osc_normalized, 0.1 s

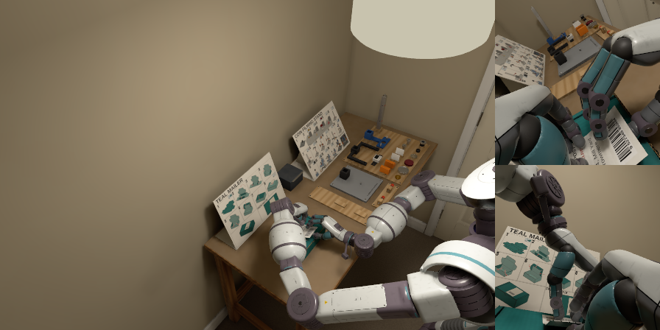R 672 67 88, 74 23 -63, 67 -23 71, 19, tips 22 38 153, 30 77 154, 5 77 154. L 743 73 74, 1 -1 -100, -18 98 -1, 16, tips 22 -41 152, 29 -76 154, 6 -78 153. Base. Camera 35 973 1493, 56 -49 -66, -71 -70 -8

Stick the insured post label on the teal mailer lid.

[0.000, 0.000, 0.000, 0.000, 0.000, 0.000, 0.68, 0.000, 0.000, 0.000, 0.000, 0.000, 0.000, 0.000, 0.000, 0.000, 0.000, 0.000, 0.000, 0.000, 0.000, 0.000, 0.63, 0.000, 0.000, 0.000, 0.000, 0.000, 0.000, 0.000, 0.000, 0.000, 0.000, 0.000, 0.000]
